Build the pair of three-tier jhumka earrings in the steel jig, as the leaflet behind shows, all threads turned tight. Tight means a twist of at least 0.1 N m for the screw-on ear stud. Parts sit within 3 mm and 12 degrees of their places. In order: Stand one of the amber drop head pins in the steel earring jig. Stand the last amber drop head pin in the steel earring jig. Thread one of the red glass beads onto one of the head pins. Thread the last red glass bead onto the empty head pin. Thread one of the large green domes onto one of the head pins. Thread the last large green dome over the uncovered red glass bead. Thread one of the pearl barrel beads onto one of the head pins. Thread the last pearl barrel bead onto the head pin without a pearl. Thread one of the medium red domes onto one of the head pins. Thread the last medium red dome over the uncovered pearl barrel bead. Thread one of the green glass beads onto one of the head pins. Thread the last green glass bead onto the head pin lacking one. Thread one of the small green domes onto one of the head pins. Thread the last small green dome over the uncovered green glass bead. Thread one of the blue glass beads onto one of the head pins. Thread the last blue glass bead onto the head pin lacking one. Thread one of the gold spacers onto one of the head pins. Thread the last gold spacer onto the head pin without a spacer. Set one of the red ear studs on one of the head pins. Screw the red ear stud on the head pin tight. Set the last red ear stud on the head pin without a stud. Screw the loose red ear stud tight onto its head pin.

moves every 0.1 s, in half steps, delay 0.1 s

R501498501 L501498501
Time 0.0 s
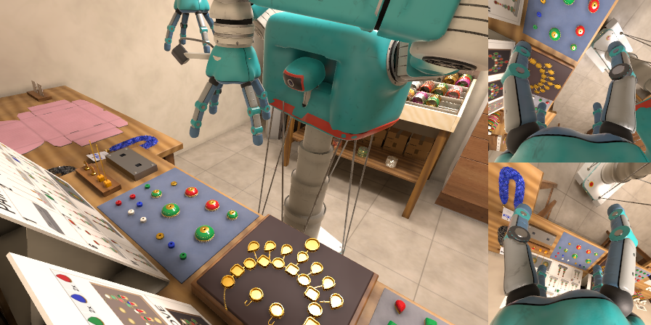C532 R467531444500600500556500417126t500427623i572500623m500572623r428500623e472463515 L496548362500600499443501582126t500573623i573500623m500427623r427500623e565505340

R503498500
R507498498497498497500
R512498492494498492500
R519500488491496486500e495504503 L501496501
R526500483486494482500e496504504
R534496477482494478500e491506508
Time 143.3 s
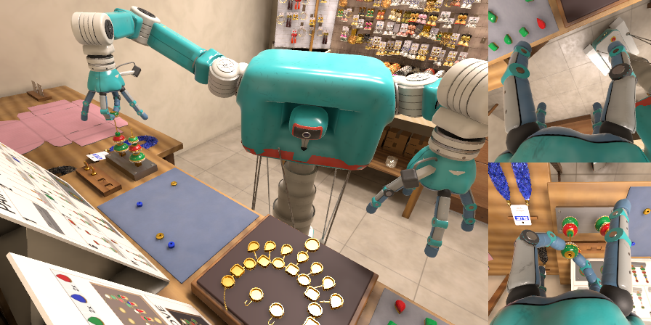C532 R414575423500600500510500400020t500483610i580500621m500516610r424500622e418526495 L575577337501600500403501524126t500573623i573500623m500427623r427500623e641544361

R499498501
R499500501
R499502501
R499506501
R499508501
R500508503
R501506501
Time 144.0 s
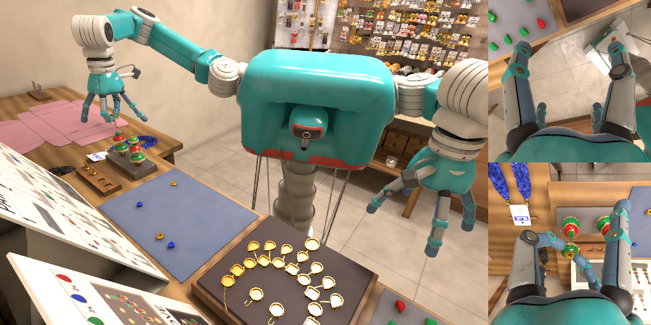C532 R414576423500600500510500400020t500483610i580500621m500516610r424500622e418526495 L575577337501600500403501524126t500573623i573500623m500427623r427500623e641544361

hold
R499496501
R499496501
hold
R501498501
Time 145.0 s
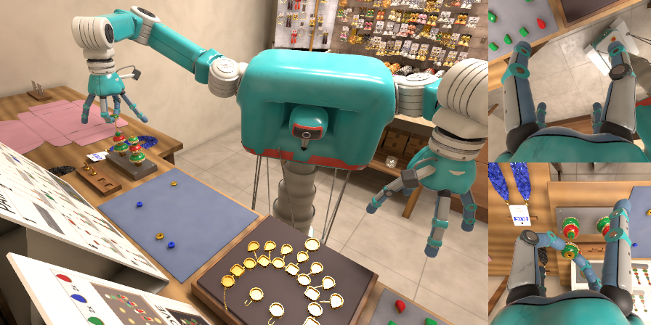C532 R414577423500600500510500400019t500483610i580500621m500516610r424500622e418526495 L575577337501600500403501524126t500573623i573500623m500427623r427500623e641544361

R499494499
R499498499
R500502500
R499504501
R500504503
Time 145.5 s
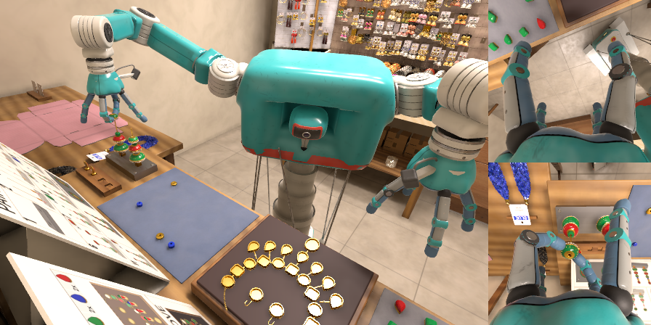C532 R414577422500600500510500400020t500483610i580500621m500516610r424500622e418527495 L575577337501600500403501524126t500573623i573500623m500427623r427500623e641544361

R501502501
R501500501
hold
hold
R500512503
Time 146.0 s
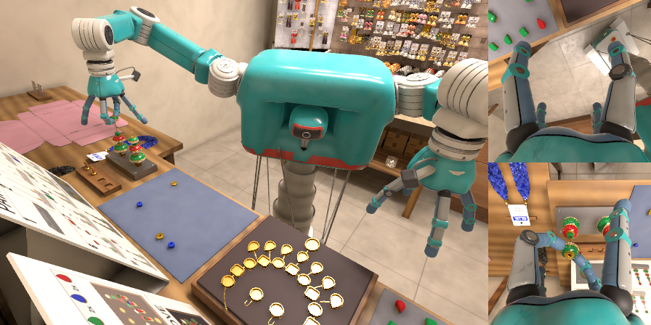C532 R414578422500600500510500400020t500483610i580500621m500516610r424500622e418526495 L575577337501600500403501524126t500573623i573500623m500427623r427500623e641544361

R499528501
R500534500
R501532501
R501518501
hold
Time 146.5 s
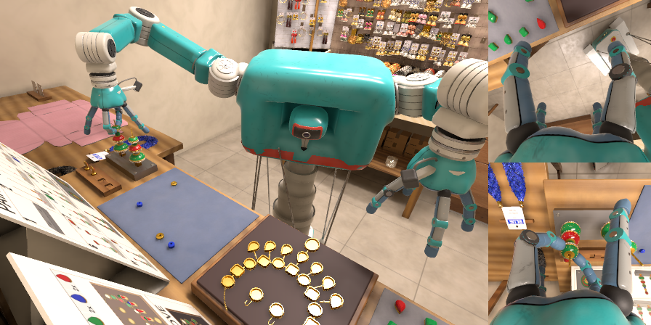C532 R414585422500600500510500400020t500483610i580500620m500516610r424500622e418527495 L575577337501600500403501524126t500573623i573500623m500427623r427500623e641544361

hold
Rt500503499m500495498
Rt500498504i503500498m500501504r501500500
R500498503t500483512i499500500m500520514r502500501
Rt500462515i498500501m500538515r502500501
Rt500451509i495500502m500549509r502500501
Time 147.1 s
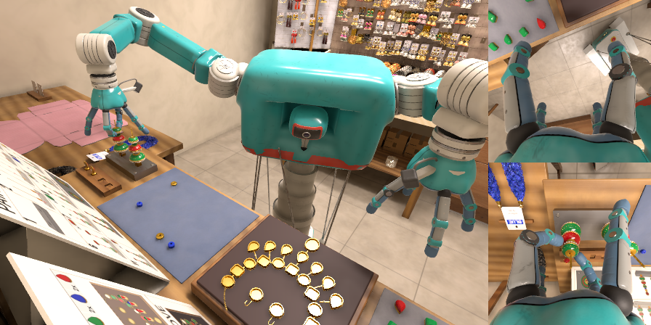C532 R414586422500600500510500400037t500474619i578500622m500524619r425500622e418527495 L575577337501600500403501524126t500573623i573500623m500427623r427500623e641544361

Rt500462501i498500500m500537501
Ri500500499m500521497
Rt500492498i503500498m500512497
hold
R500494500t500503500i497500498m500498499r505500500
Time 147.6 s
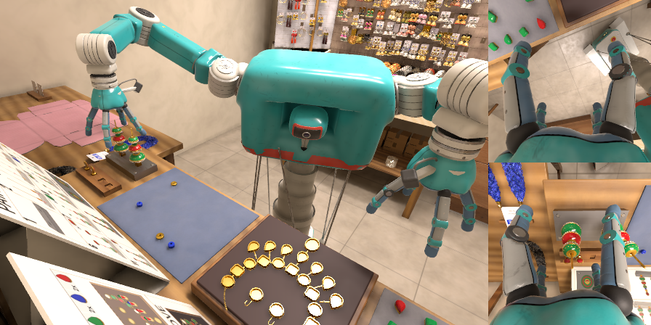C532 R414586422500600500510500400126t500428623i571500625m500570624r427500623e418526495 L575577337501600500403501524126t500573623i573500623m500427623r427500623e641544361

R500482500t500512500i490500498m500489500r512500500
R501464501r512500500
R500436503t500510499i494500497m500490499r511500499
R503420497t500506500i492500499m500490500r511500500
R518434473t500505500i489500500m500489500r512500500
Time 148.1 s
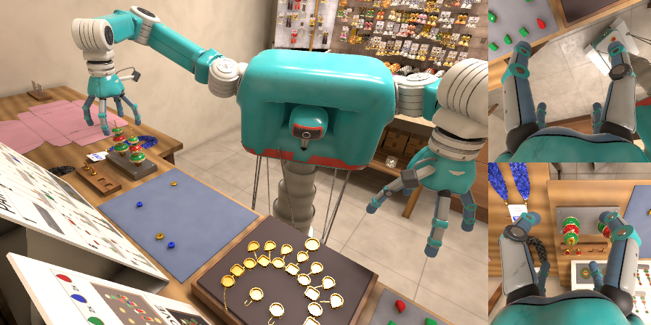C532 R414575422500600500510500400103t500441623i560500623m500558623r441500623e418526495 L575577337501600500403501524126t500573623i573500623m500427623r427500623e641544361

R535458443t500505500i488500500m500489500r512500500
R550482414t500506500i488500500m500489500r512500500
R562502394t500507500i488500500m500489500r512500500
R566518387t500508500i488500500m500488500r512500500e481548362
R566532390t500508500i488500500m500488500r512500500
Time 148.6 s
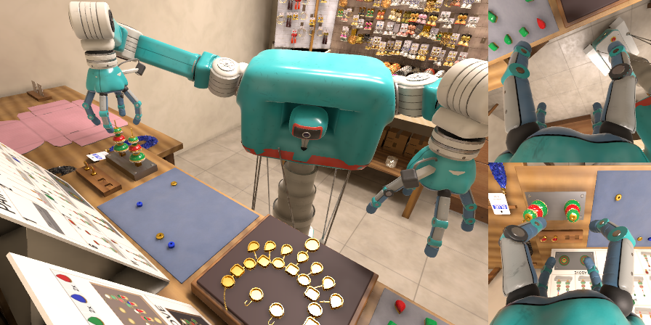C532 R426569401500600500510500400079t500450624i543500623m500543624r458500623e410535473 L575577337501600500403501524126t500573623i573500623m500427623r427500623e641544361

R561554402t500508500i488500500m500488500r512500500
R553578413t500510500i488500500m500487500r512500500
R544592424t500512500i488500500m500487500r512500500
R537592437t500513500i489500500m500494500r506500500
R526574462t500513500i494500500m500494500r506500500
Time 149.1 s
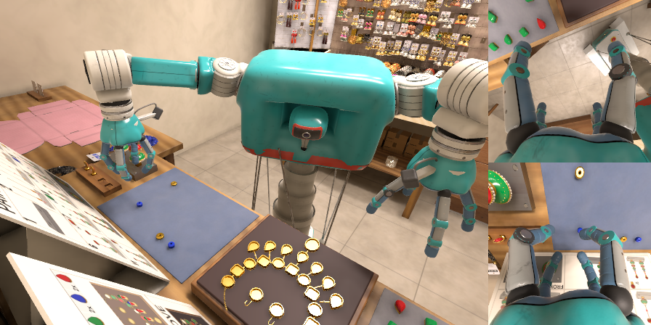C532 R440589377500600501510501400047t500465624i527500623m500525624r475500623e412548444 L575577337501600500403501524126t500573623i573500623m500427623r427500623e641544361

R512552484t500513500i495500500
R503526497t500503499i494500498m500491498r508500498
R501512501t500503500i498500500m500498500r502500500
Rt500503500
Rm500502500
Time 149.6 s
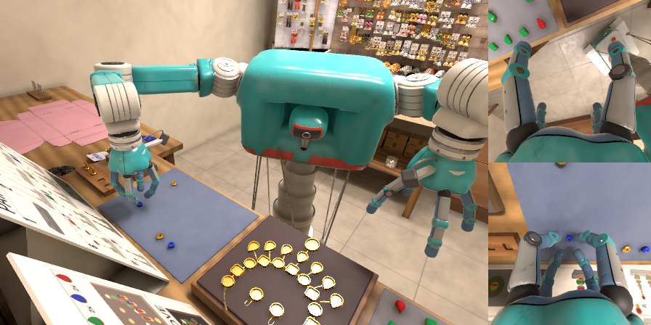C532 R443600373500600500510500400029t500476623i519500623m500519623r481500623e414554438 L575577337501600500403501524126t500573623i573500623m500427623r427500623e641544361

R499498501
Rr499500500
hold
hold
R500510503t500506500i494500500m500495500r505500500
R500524503
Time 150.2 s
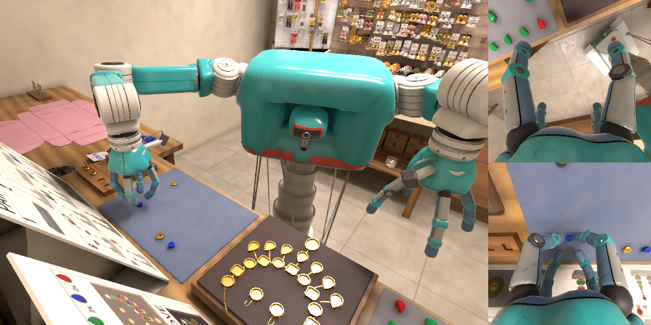C532 R443600373500600500510500400027t500480623i520500623m500520623r480500623e413554439 L575577337501600500403501524126t500573623i573500623m500427623r427500623e641544361

R499526501t500506500i494500500r505500500
R500518500t500506500i494500500m500495500r506500500
R501508501t500506500i494500500m500495500r506500500
R501502501t500506500i494500500m500495500r506500500
Rt500506500i494500500m500495500r506500500
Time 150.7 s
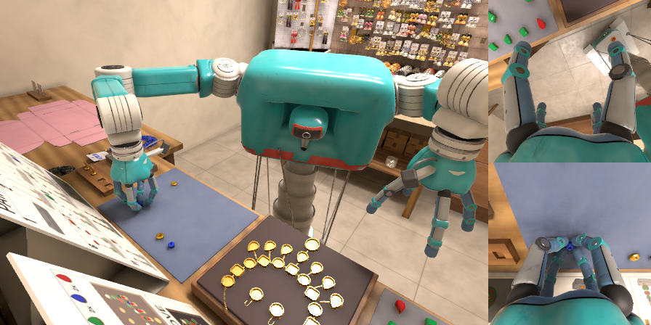C532 R443605373500600500510500400011t500489624i512500624m500514623r487500624e413557439 L575577337501600500403501524126t500573623i573500623m500427623r427500623e641544361

Rt500503498i496500498m500497498r504500498
Rt500506496i491500495m500491495r509500495
Rt500507495i490500493m500490494r510500493
Rt500506496i491500495r509500495
hold
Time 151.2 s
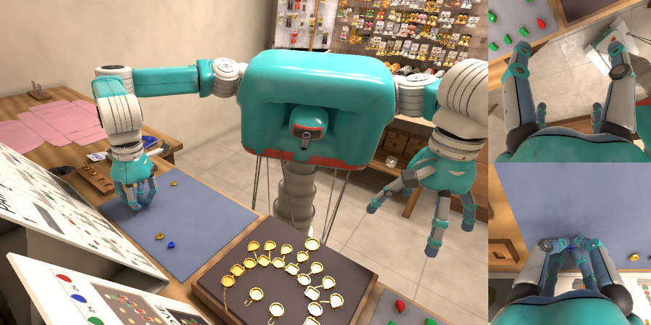C532 R443605373500600500510500400008t500491623i510500623m500512623r489500623e413557439 L575577337501600500403501524126t500573623i573500623m500427623r427500623e641544361

Rm500492496
R499498501
R499492501
R500478503
R499460507
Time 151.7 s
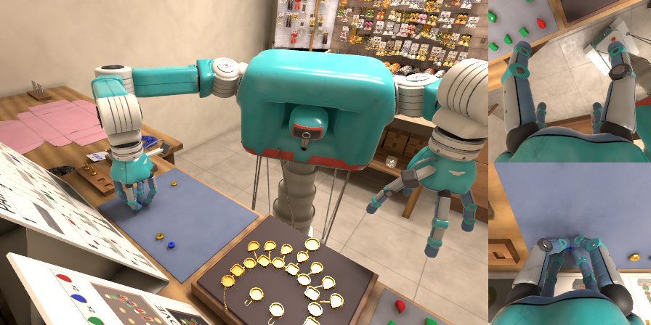C532 R443605373500600500510500400008t500491623i510500623m500512623r489500623e413557439 L575577337501600500403501524126t500573623i573500623m500427623r427500623e641544361

R494434524
R487410542
R482400556e489446549
R480398565
R476408578
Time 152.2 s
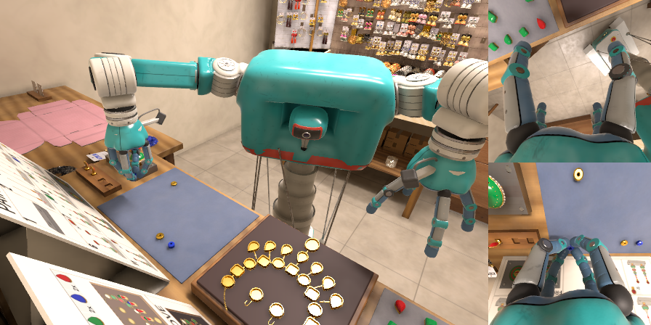C532 R440587380500600500510500400008t500491623i510500623m500512623r489500623e411547446 L575577337501600500403501524126t500573623i573500623m500427623r427500623e641544361

R472424588
R469448598
R469474598
R477492574
R486502546
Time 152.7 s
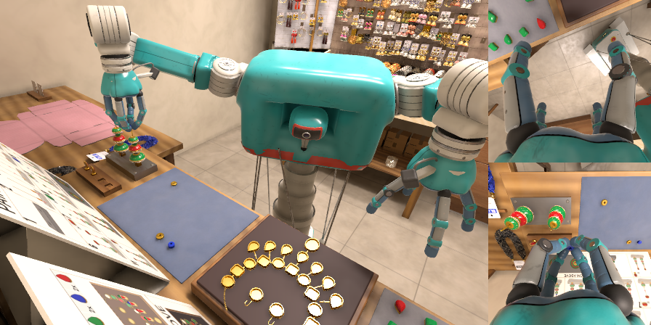C532 R432570404500600500510500400008t500491623i510500623m500512623r489500623e410536470 L575577337501600500403501524126t500573623i573500623m500427623r427500623e641544361

R493506520
R497506506
hold
R501500501
hold
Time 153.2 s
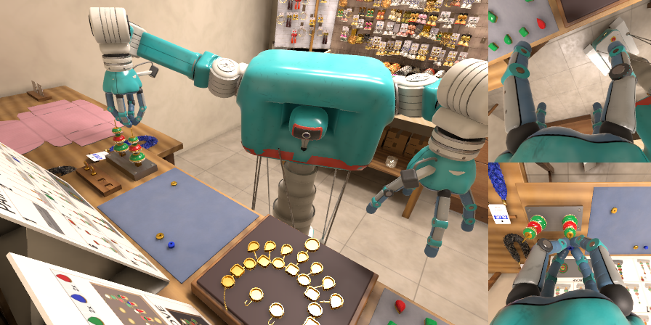C532 R430571410500600500510500400008t500491623i510500623m500512623r489500623e411533478 L575577337501600500403501524126t500573623i573500623m500427623r427500623e641544361

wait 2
R499498501
R500500503
R500502503
R500506503
R499508501
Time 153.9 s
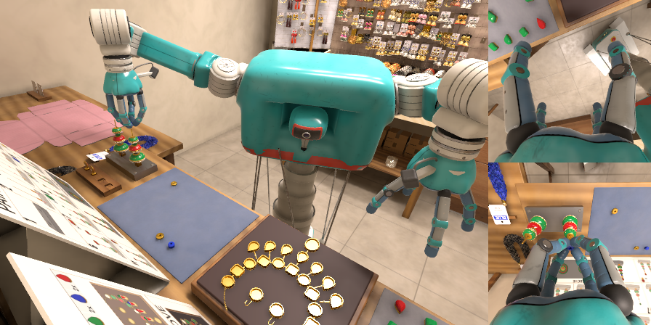C532 R430572410500600500510500400008t500491623i510500623m500512623r489500623e412533479 L575577337501600500403501524126t500573623i573500623m500427623r427500623e641544361

R499508501
R500508503
R501508501
R501508501
R501508501
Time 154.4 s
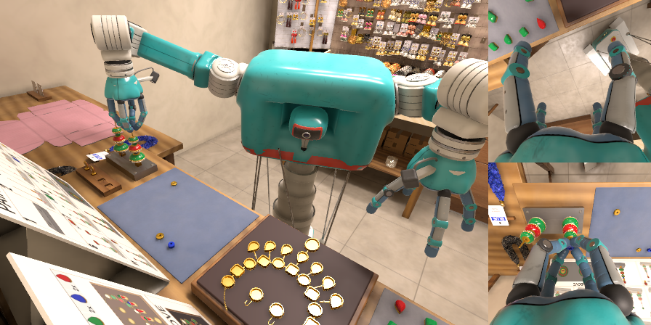C532 R430575410500600500510500400008t500491623i510500623m500512623r489500623e412533479 L575577337501600500403501524126t500573623i573500623m500427623r427500623e641544361

R499508501
R499508501t500505498m500491496
R501508501
R501508501
hold
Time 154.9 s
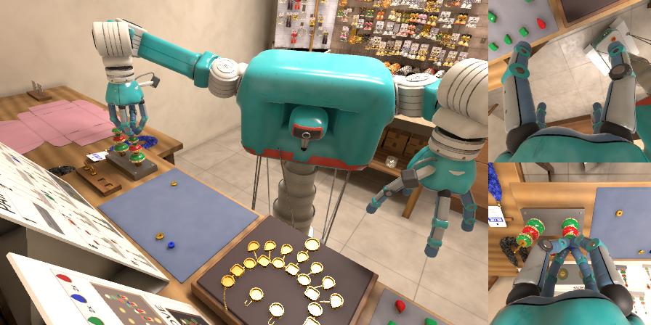C532 R430578410500600500510500400008t500491623i510500623m500512623r489500623e412533480 L575577337501600500403501524126t500573623i573500623m500427623r427500623e641544361

R500500503
hold
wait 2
Rt500503499i495500498m500495498r504500498
R500494500t500500499i499500500m500499500r501500500
R500492500t500498500i501500500m500502500r498500500
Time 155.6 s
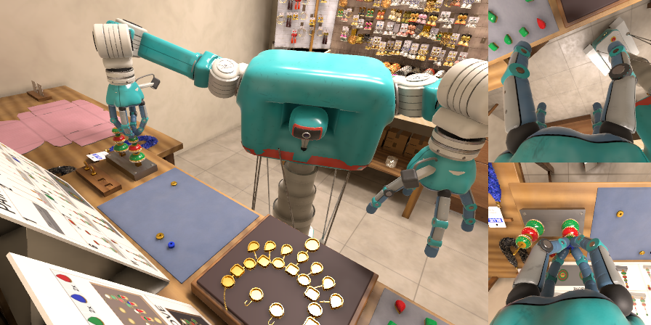C532 R430579410500600500510500400008t500491624i511500624m500512623r489500623e412533480 L575577337501600500403501524126t500573623i573500623m500427623r427500623e641544361

R501488501t500497500i503500500m500503500r497500500
R500468503t500496500i504500499m500504499r496500499
R503450497t500492500i508500500m500508500r493500500
R517454475t500492500i508500500m500506500
R532468446i506500500m500504500
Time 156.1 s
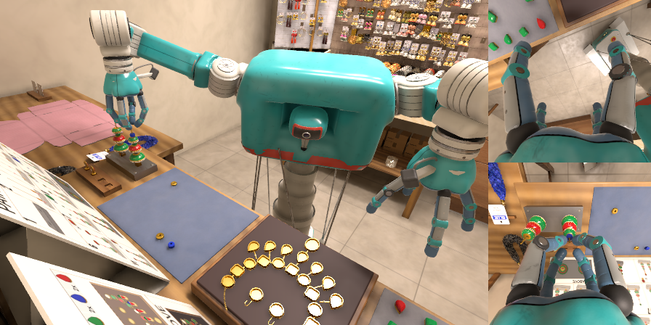C532 R431571409500600500510500400021t500484624i516500623m500518623r483500623e411533478 L575577337501600500403501524126t500573623i573500623m500427623r427500623e641544361

R546494415m500501500e493530384
R558516396
R563532393
R563542393e529520386
R562546394e539516393
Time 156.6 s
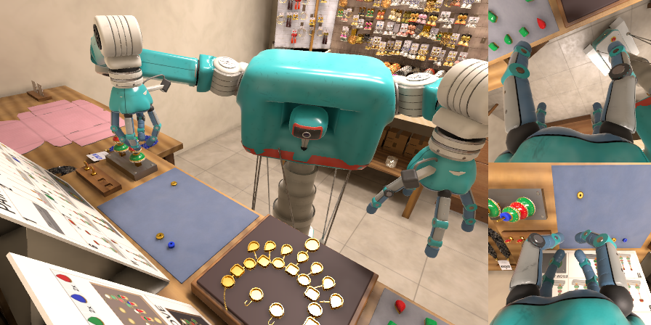C532 R445574384500600501510501400027t500480624i520500623m500520623r480500624e412542448 L575577337501600500403501524126t500573623i573500623m500427623r427500623e641544361

R561546396e545524398
R559550395e554528401
R559550395
R558552399
R551554409
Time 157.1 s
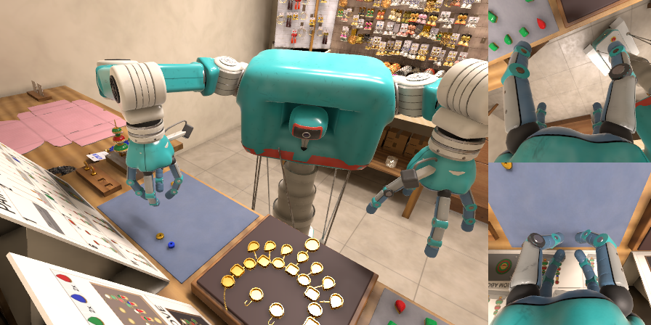C532 R461588355500600501510501400027t500480624i520500623m500520623r480500624e426548420 L575577337501600500403501524126t500573623i573500623m500427623r427500623e641544361

R533548441
R515538474
R504524493
R500512500
hold
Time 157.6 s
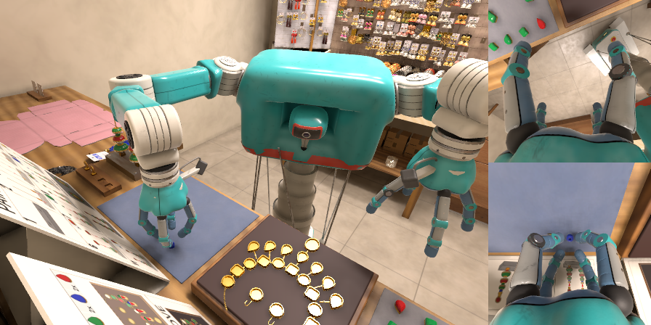C532 R468599344500600500510500400027t500480624i520500623m500520623r480500624e437554408 L575577337501600500403501524126t500573623i573500623m500427623r427500623e641544361

hold
R499498501
hold
hold
hold
R501510501t500506500i495500500m500495500r506500500
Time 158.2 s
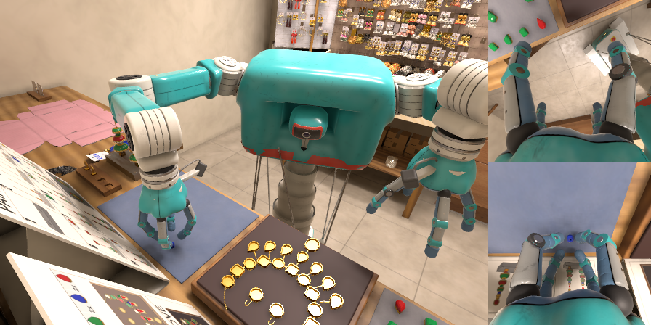C532 R468600344500600500510500400027t500480624i520500623m500520623r480500624e436555409 L575577337501600500403501524126t500573623i573500623m500427623r427500623e641544361

R501524501
R501526501t500506500i495500500m500495500r506500500
R501518501t500506500i494500500m500495500r506500500
R501508501t500506500i495500500m500495500r506500500
R500502503t500506500i494500500m500495500r506500500
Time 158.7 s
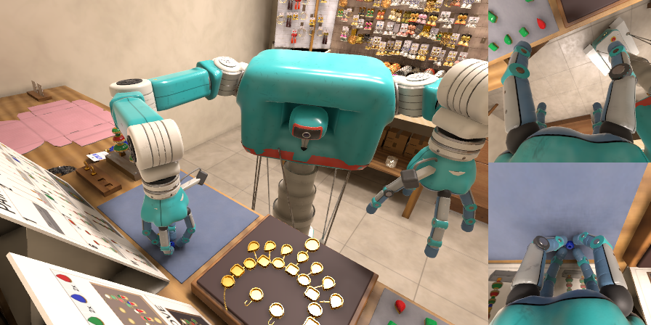C532 R468605343500600500510500400015t500487624i515500623m500515623r486500624e436557409 L575577337501600500403501524126t500573623i573500623m500427623r427500623e641544361

Rt500506499i494500499m500494499r507500499
Rt500503498i496500498m500496498r504500498
Rt500506496i491500495m500491495r509500495
R501502501t500507496i490500494m500490494r510500494
Ri491500495
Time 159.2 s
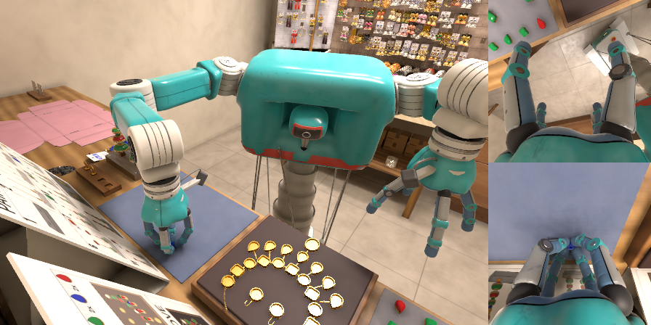C532 R468605344499600500510500400009t500491624i512500624m500513624r490500624e436557409 L575577337501600500403501524126t500573623i573500623m500427623r427500623e641544361

Rr509500495
Rt500506497m500492496
R501498501
R501492501
R499476504
R494458513499500499500
